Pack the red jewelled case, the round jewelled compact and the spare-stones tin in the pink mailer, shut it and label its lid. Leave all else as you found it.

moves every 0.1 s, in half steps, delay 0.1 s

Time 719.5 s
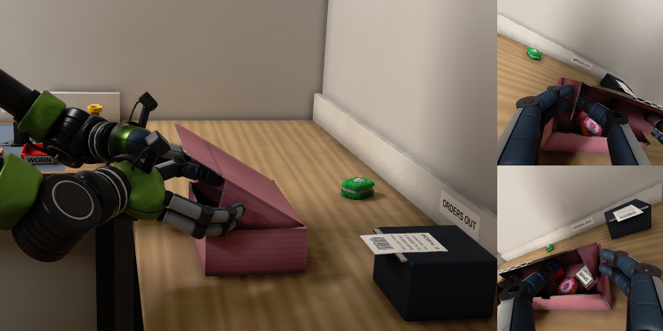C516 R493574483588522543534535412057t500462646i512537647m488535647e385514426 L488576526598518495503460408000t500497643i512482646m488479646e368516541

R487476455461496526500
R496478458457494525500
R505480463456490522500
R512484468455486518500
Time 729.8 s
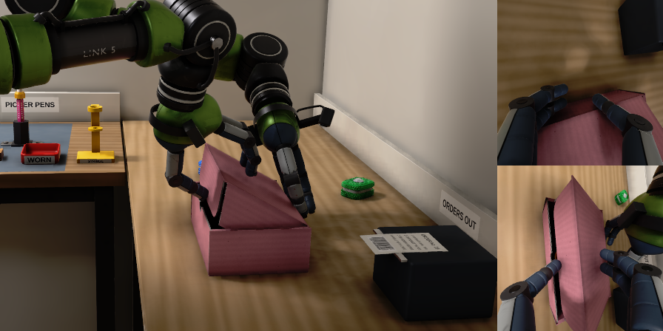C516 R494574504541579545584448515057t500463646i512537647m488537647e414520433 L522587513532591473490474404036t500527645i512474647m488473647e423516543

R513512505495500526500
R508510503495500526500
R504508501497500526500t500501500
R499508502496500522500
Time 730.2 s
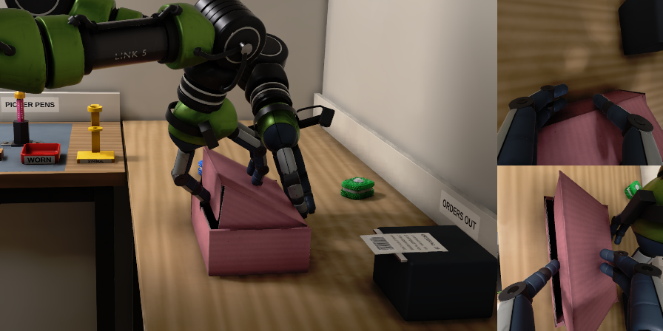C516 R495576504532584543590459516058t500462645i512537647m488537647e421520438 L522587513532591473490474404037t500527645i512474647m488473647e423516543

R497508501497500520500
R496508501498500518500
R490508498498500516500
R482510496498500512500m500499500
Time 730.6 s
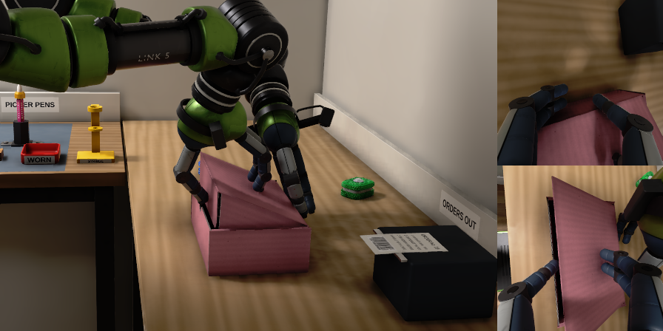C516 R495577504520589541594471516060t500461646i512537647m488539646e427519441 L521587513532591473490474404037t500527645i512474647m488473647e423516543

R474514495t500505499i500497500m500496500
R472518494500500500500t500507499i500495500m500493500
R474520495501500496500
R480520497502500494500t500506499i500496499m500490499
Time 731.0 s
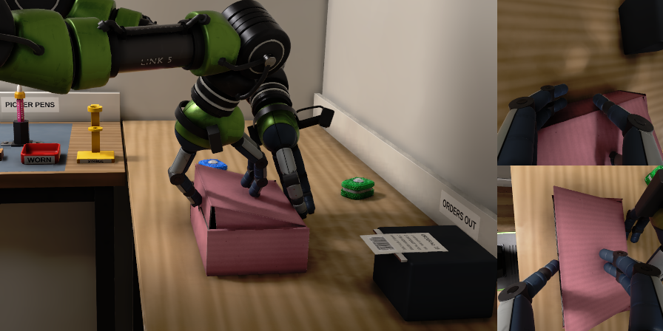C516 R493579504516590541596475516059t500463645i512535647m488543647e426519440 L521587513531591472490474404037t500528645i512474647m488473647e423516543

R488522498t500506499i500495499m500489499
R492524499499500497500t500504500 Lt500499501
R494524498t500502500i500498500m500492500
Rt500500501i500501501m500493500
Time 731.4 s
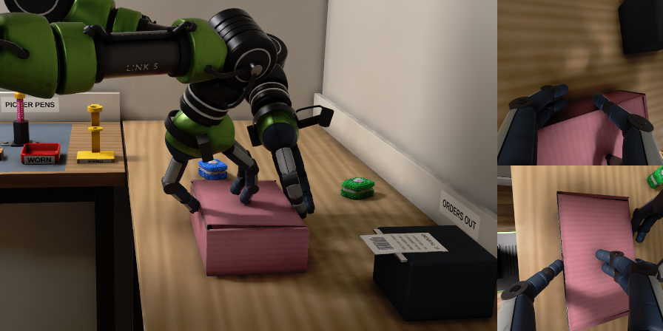C516 R491582504519589542595472516050t500468644i512530646m488539646e424519439 L521587513532591473490474404037t500528646i512474647m488473647e423516543

R494502498500500500500m500494500 L503490503
R492474497t500499500 L512472509t500500499
R491458497t500499500i500501500m500495500 L517462511
R492460497t500496500i500505500m500499500 L514468507
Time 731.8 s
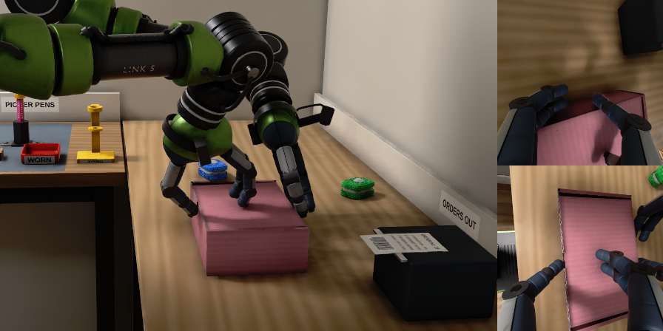C516 R490582503519589541595472516049t500467645i512531647m488536646e423519439 L522586513531591472490474404036t500527646i512474647m488473647e423516543

Rt500495500i500506500m500503500
R496490501
Rm500502500
hold
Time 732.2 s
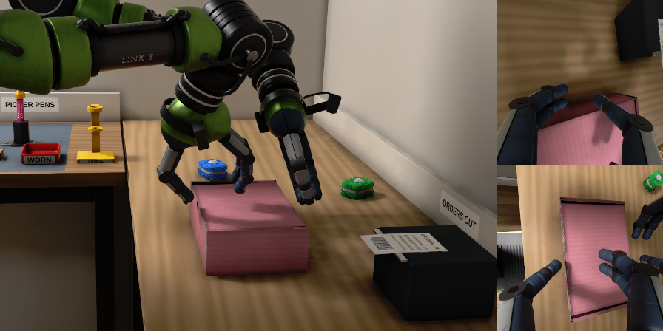C516 R490577503519589541595472516056t500463645i512536647m488536646e422520438 L524582514532591472490474404036t500527645i512474647m488473647e424515544

hold
hold
R513484481500504487500t500507500i500492500m500493500 L488468517496508499500t500495500i500505500m500505500
R528470463499510474500t500512500i500488500m500488500 L476440532495516496500
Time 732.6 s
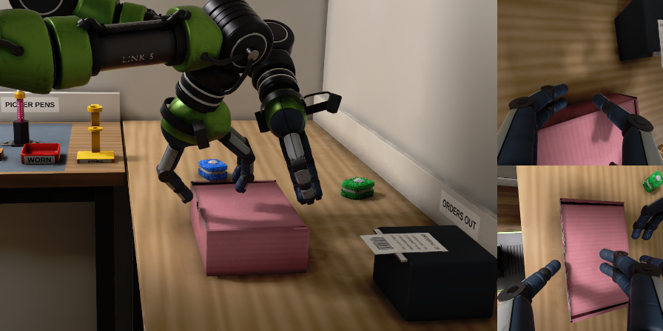C516 R490577503519589541595472516057t500462645i512537647m488537646e422519438 L524582514531591472490474404036t500527645i512474647m488473647e424515544

R538468448498514463500i500488500m500488500 L456430544491526495500i500505500m500505500
R543476441497516461500t500508500i500493500m500493500 L441442545488534493500t500495500i500505500m500505500
R549486435496516458500t500503500 L431454543486540493500t500495500i500505500m500505500
R560490428494516457500t500502500i500497500m500498500 L433462539486540493500t500495500i500505500m500505500
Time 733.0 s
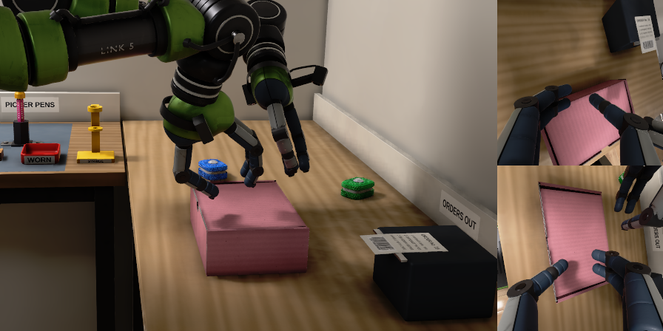C516 R497573495538584538589455510034t500474645i512525647m488525646e416520434 L517572521530588463475470408024t500521645i512480647m488480647e420516546

R570492419488514457500 L451474529491530497500t500495500i500505500m500505500
R575492410483512460500t500505499i500495499m500495499 L471486515494518498500t500495500i500505500m500505500
R580494403480512461500t500500501i500499500m500499500 Lt500495500i500505500m500505500
R580496402480514461500t500504499i500496499m500497499 Lt500495500i500505500m500505500
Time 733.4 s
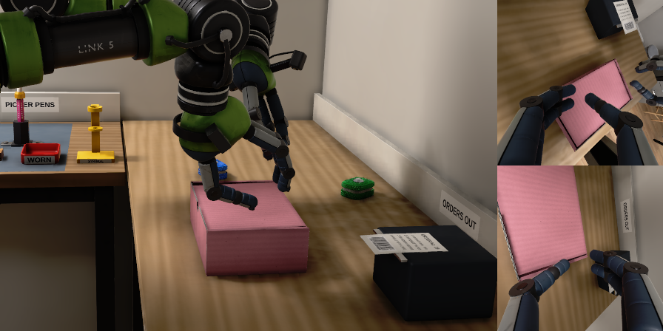C516 R509571482559575530577436507028t500477645i512522646m488522646e411520432 L510568525526585454461466415012t500515645i512486647m488485647e418517548

R581500406481514459500t500500501i500500501m500499501 Lt500497499i500503499m500503499
R582506415482514462500t500503499i500498499m500498500 Lt500498500i500502500m500503500
R580516438486510469500t500500501i500501501m500500501 Lt500497499i500503499m500503499
R574524461491508478500 Lt500501500i500499500m500499500
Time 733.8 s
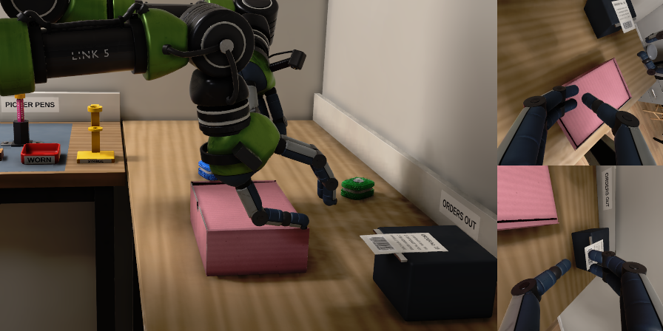C516 R523571467576563518562422509025t500479645i512520646m488521646e409520432 L509568525525585454460466415005t500511645i512489646m488489646e418517548

R552522480 Lt500500501i500501500m500501500
Lt500501501i500500501m500500501
R510504497
hold
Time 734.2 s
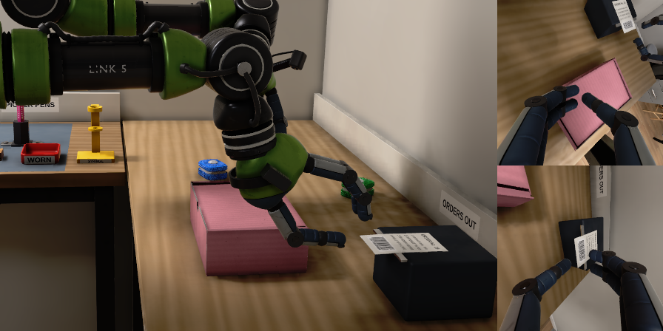C516 R531574463581557514557418510026t500478646i512521647m488521647e413520433 L510568525525585454460466415004t500511646i512490647m488490647e418517548

hold
hold
R516510504t500505500i500494500m500495500
R532520505500502500500
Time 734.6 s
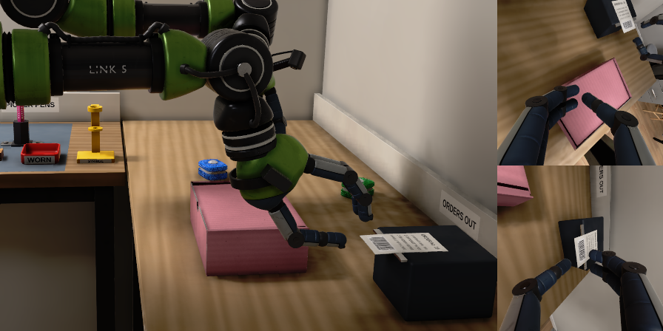C516 R531575463581557514556418510026t500478646i512521647m488521647e414520434 L509568525525585454460466415004t500511646i512490647m488490647e418517548

R542526507t500506500i500494500m500494500
R538526505t500506500i500494500m500494500
R528518506t500506500i500494500m500494500
R516512504t500506500i500494500m500494500
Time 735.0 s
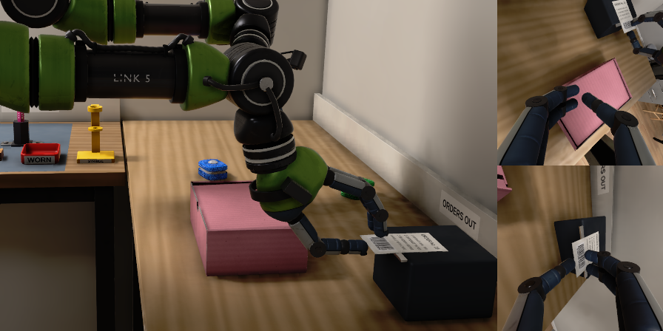C516 R538579464581557513556418509012t500485646i512514647m488515647e420520435 L510568525525585454460466415004t500511646i512490647m488490647e418517548

Rt500506500i500493500m500494500
Rt500506500i500493500m500494500
Rt500505500m500494500
R498498499t500503499i500496498m500498499
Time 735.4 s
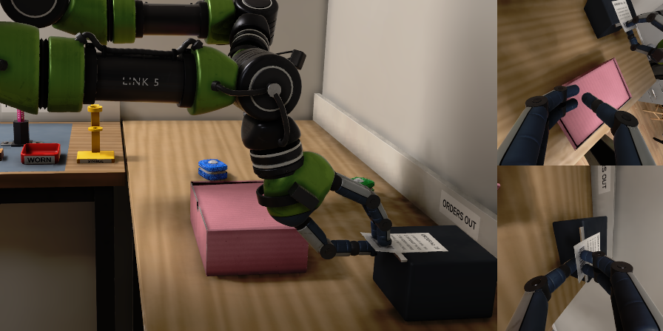C516 R539580465581557513556418509001t500491646i512509648m488509647e422520436 L509568525525585454460466415004t500511646i512490647m488490647e418517548

R498494499t500508496i500493496m500495497
R500486500t500512493i500489494m500491495
R500472500501500498500t500512493m500490495
R500458500500500494500t500511494i500488494m500489495
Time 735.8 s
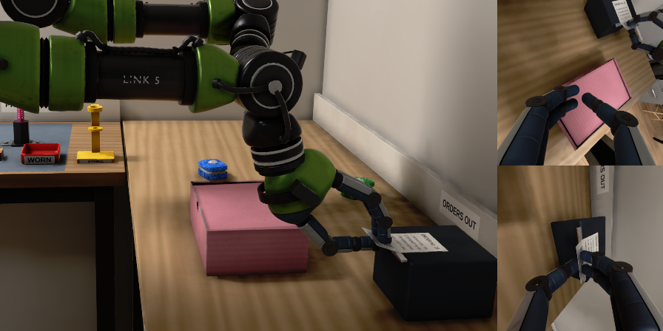C516 R540579465581557513556418509000t500494645i512507647m488508646e422520436 L510568525525585454460466415004t500511646i512490647m488490647e418517548

R498442499502500490500i500488495
R496430499503500486500t500509496
R488428498504500484500
R480436497502500484500
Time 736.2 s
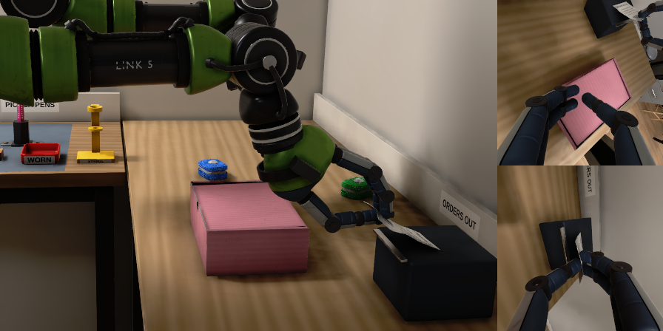C516 R540569465584553514552415508000t500495644i512506647m488507646e420520435 L509568525525585454460466415004t500511646i512490647m488490647e418517548

R480458497
R488476498501500492500
hold
hold
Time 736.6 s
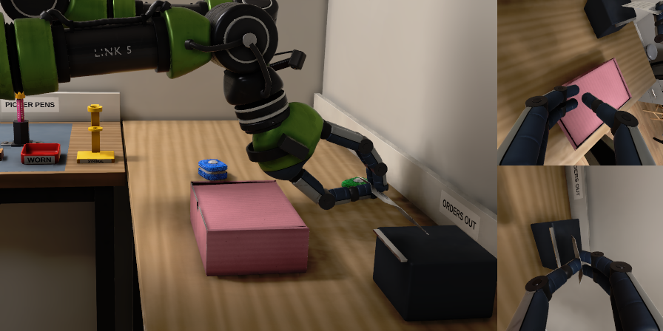C516 R537563464587547514547412508000t500495644i512506647m488507646e414520434 L509568525525585454460466415004t500511646i512490647m488490647e418517548

hold
hold
R466502535
R435506568499500502500
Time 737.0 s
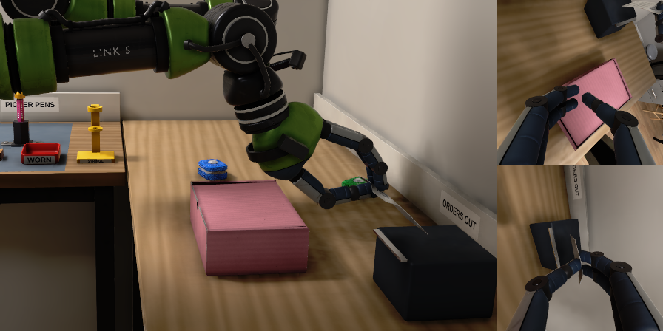C516 R537563464587547514546412508000t500495644i512506647m488507646e414520434 L510568525525585454460466415004t500511646i512490647m488490647e418517548

R408508594
R400508604499500502500
R397510607
R399510608499500502500
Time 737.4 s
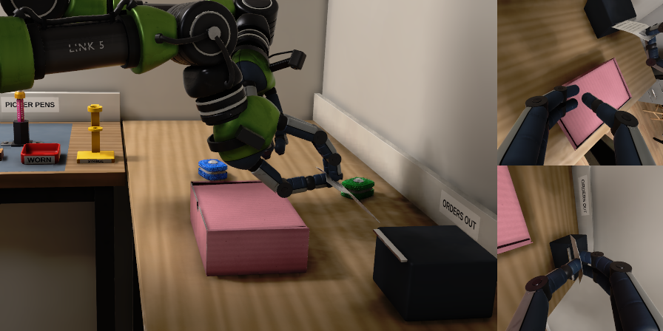C516 R524564479587548514547412508000t500495644i512506647m488507646e409519431 L509568525525585454460466415004t500511646i512490647m488490647e418517548

R398512605
R400510604501498504500
R404510601
R411510593501498504500
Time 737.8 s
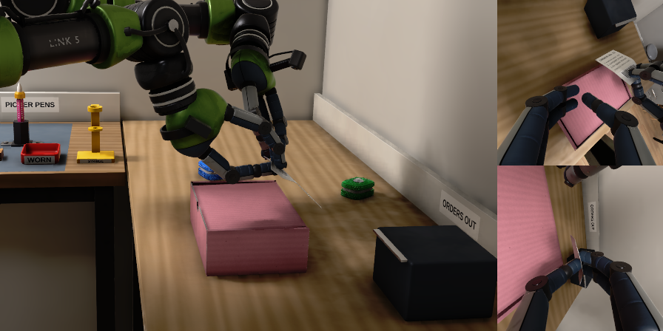C516 R508566497586549513548413508000t500495644i512506647m488507646e409519427 L510568525525585454460466415004t500511646i512490647m488490647e418517548

R430522564498500510500
R450534533498500516500 L498502495
R467544509497500525500 L500512466
R475544499496498528500 L503524433
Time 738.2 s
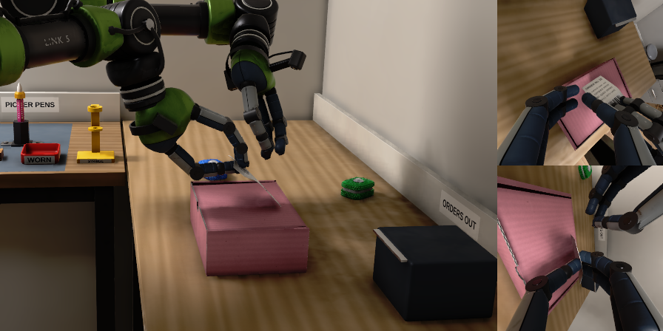C516 R497570507583554513553416509000t500495644i512506647m488507646e412520429 L509568525525585454460466415004t500511646i512490647m488490647e418517548

R480540497495498530500 L502532413
R484534496495500530500 L499538415
R489526496496500528500 L494542430
R492520497497500526500 L491546448
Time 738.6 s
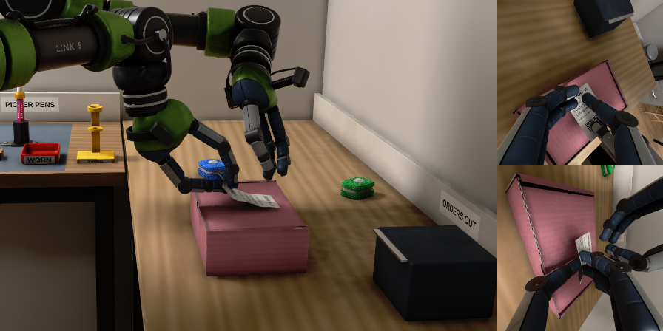C516 R493577506573567512566426511000t500495644i512506647m488507646e414520431 L510573512525585454460466415004t500511646i512490647m488490647e418517545

R496512499498500518500 L493542468
L493534483500502500500
L496522494
hold
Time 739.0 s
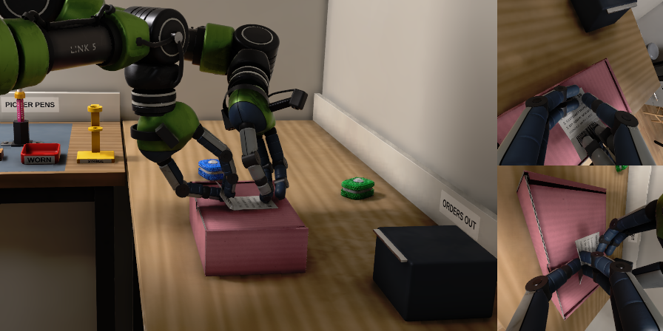C516 R493579506566574511573433512000t500495644i512506647m488507646e416520434 L509580507525585454460466415003t500511646i512490647m488493646e419517544

Rt500508497m500489495 L494510498m500496502
Lm500494503
Li500500499m500492503
Lm500491504
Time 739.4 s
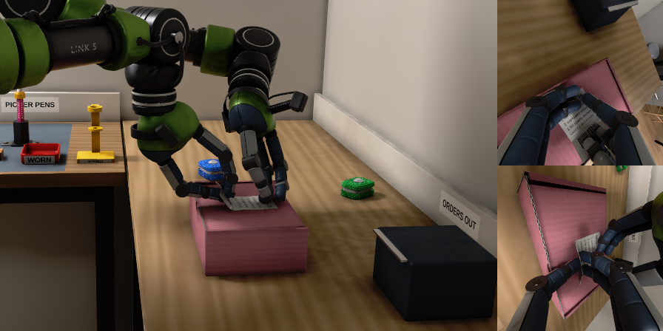C516 R493579506566574511573433512000t500494644i512506647m488507646e416520434 L510580507525585454459466415001t500511646i512490647m488495644e419517544

Rt500504499i500494498m500494498 Lm500490504
R500496500t500500499i500500501m500500501 Lm500489505
R502494501t500498500i500502500m500502500 Lm500488505
R500494500t500497500i500503500m500503500 Lm500487506
Rt500496500i500504499m500504499 Lm500486506
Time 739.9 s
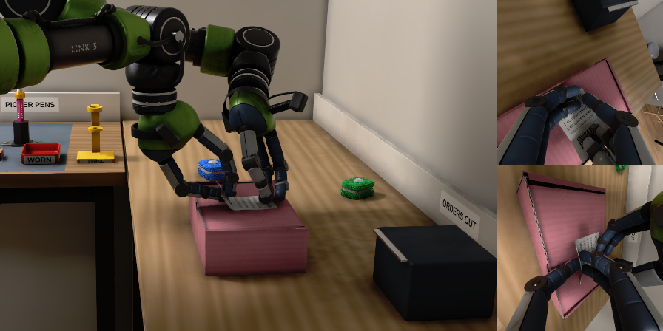C516 R493579506566574511573433512000t500492645i512507647m488508647e416520435 L509580507525585454459466415002t500511646i512490646m488495644e419517544

R494496500t500492500i500509500m500507500 Lm500485506
R490498498t500491500 L496508499m500484506
R486498497t500492500 Lm500483506
R482498498t500495500
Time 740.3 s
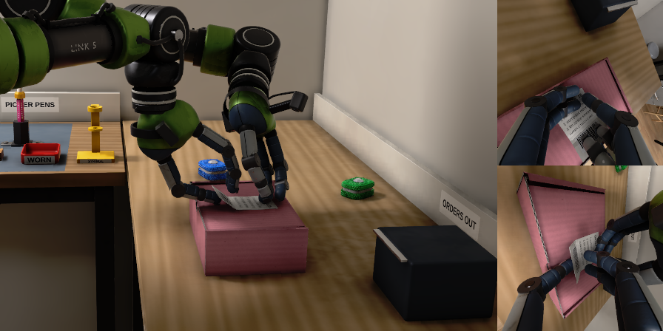C516 R493579506566574511573433512012t500485645i512514647m488513646e416520434 L509580507525585454459466415002t500511646i512490646m488494644e419517544

R476496496t500497500m500501500 Lm500481507
R476496496m500501500 Lm500480508
Rt500499500 Lm500478508
Lm500477508
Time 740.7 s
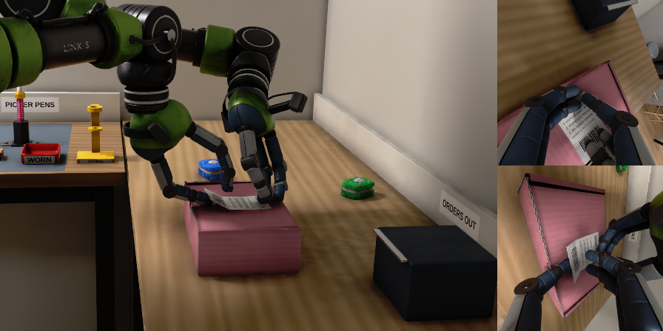C516 R490578506567574511573433512019t500480646i512516647m488516647e415520433 L509580507524585454459466415001t500511646i512490646m488495644e419517544

Lm500476508
Rt500501500 Lm500475508
Lm500473508
L498508499m500472508
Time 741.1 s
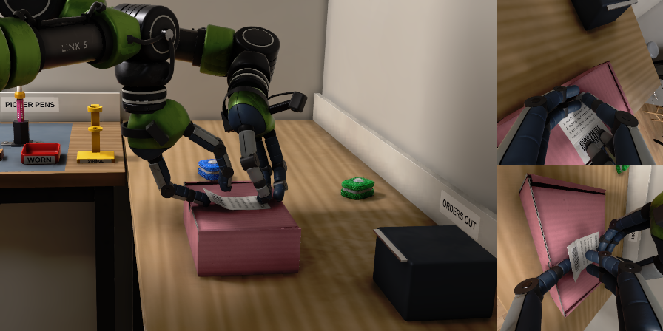C516 R490578506566574511573433512018t500481646i512516647m488516647e415520433 L509580507524585454459465415001t500511646i512490646m488495644e419517544

Rt500501499 L491506497m500471508
Rt500502499 L482504496m500470509
L472506494m500470508
L464510493m500471507
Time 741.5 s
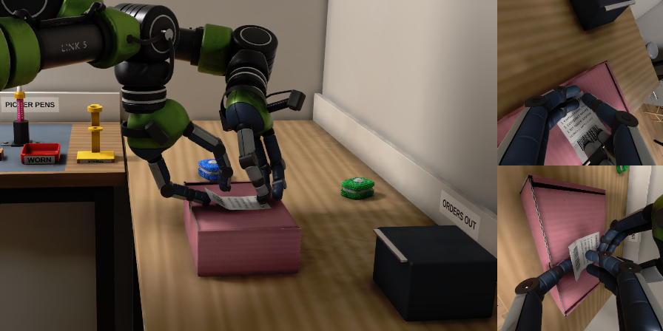C516 R490578506566574511573433512017t500482645i512516647m488516647e414520433 L508579506525585453459466415003t500511646i512490646m488492646e418517544

L463516495
Rt500501500 L467522498
R494498498 L475524499m500477505
R492498499 L479524499m500478505
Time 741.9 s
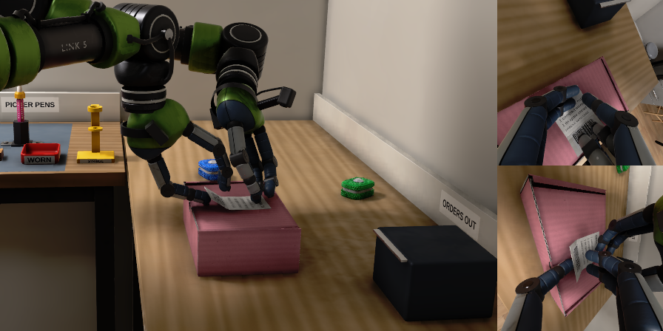C516 R489578506566574511573433512016t500483645i512516647m488516647e414520432 L505579505526585454459466415006t500511646i512490646m488486648e414518543

R488498498 Lm500479505
R486498497 Lm500479505
R484498496 Lm500479506
R484498496 Lm500479506
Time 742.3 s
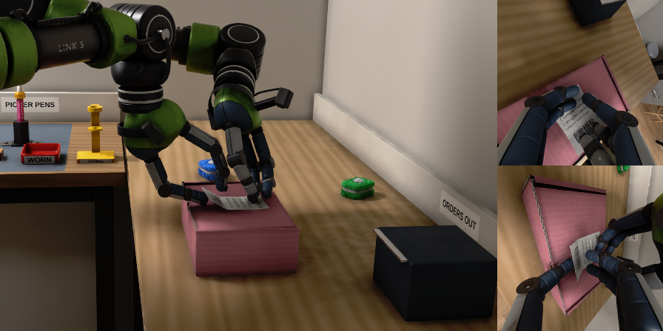C516 R488578505566574511573433512016t500483645i512516647m488516647e414520432 L505579506526585454459467415005t500511646i512490646m488488647e413518543

R486498497 Lm500480506
R487500500
R490500498t500499500 Lm500481506
hold
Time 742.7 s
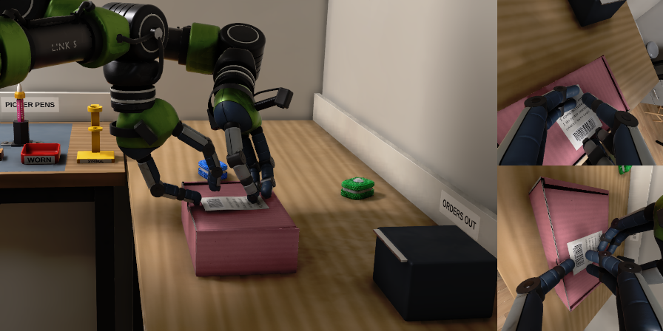C516 R486578505566574511573433512016t500483645i512516647m488516647e413520431 L505579506526585454459467415005t500511646i512490646m488488647e413518543

Lm500481506
R498498499 Lm500481506
Lm500482506
hold
R486504497500500494500 L490518498
R465516491501500485500 L500516500m500483506
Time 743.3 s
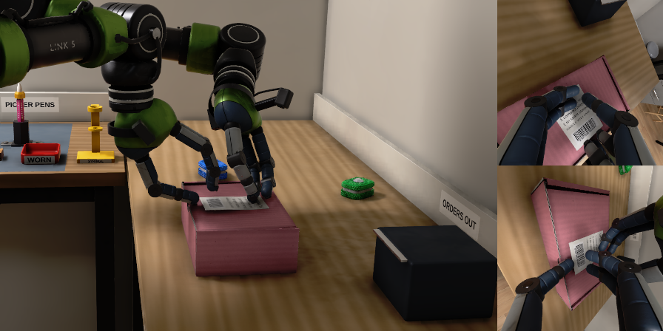C516 R485578505566574511573433512016t500483645i512516647m488516647e413520430 L505579506526585454459467415005t500511646i512490646m488488647e413518543

R456530486504500478500 L504514501
R468538484506500472500 L504512499
R484542486505500474500
R501538492505498481500
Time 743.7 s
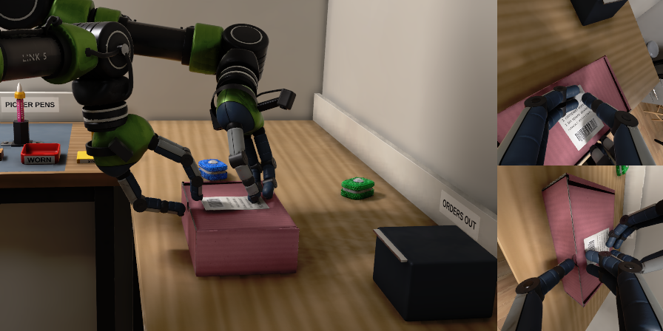C516 R480583503575565512565424510016t500483645i512516647m488516647e410519424 L505579506525585454459466415004t500511646i512490646m488491646e415518543

R506530496 L487512495
L465512491
R503512497 L438512488m500481506
Ri500498499 L414516486
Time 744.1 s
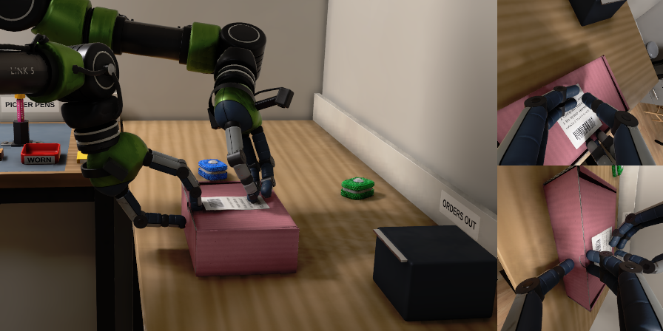C516 R480586503579560514559420509018t500483645i512518647m488517646e410519422 L504579506526585454459466415005t500511646i512490646m488488648e414518543

R503508497497502501500m500498500 L416518497
R503508497m500497500 L433522516m500485504
Ri500496499 L474522531m500486504
Ri500496500m500496500 L524516532
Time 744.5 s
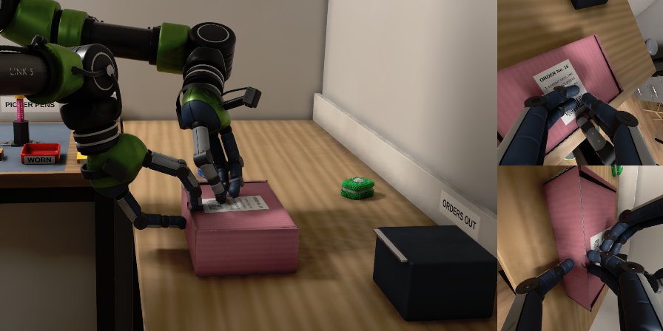C516 R480586503580559513558419509019t500483645i512518647m488518647e410519422 L493579506526585454459467415005t500511646i512490646m488489648e402520543

Ri500495500 L564512530
Rm500495499 L590506526
Ri500494499m500494499 L588506498
L570504455m500478506
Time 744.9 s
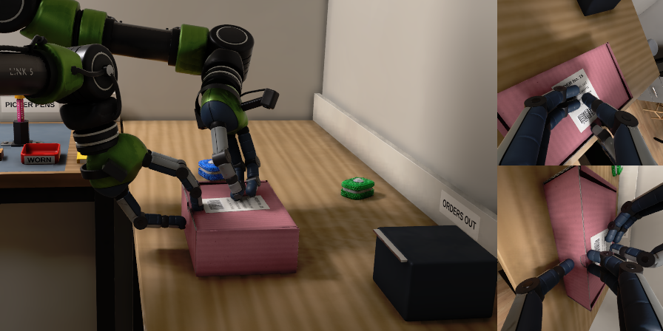C516 R480586503580559513558419509019t500483645i512518647m488518647e410519422 L501580510525585453459465416002t500511646i512490646m488494646e410519544

Ri500493498m500493498 L525504430m500477506
L475506435m500477506
Ri500493498 L432512454m500479505
Rm500493498 L405516468m500484504
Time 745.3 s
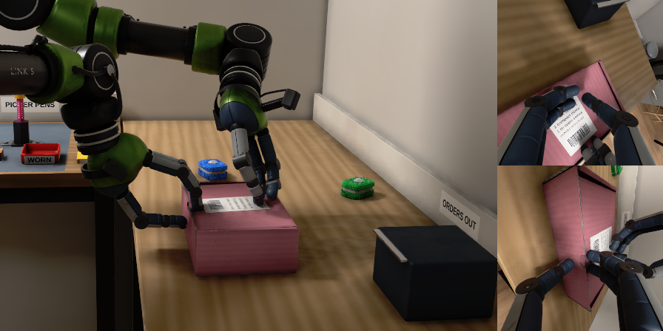C516 R481586503580559513558419509018t500483645i512517647m488517647e410519422 L505579502525585454459466415007t500511646i512490646m488485648e416517543

R498500495499500504500i500493499m500493499 L412508485m500487504
R490484492498500506500i500493499 L444488507m500488504
R487476489 L475478521m500490504
R488478491 L495480519m500493502
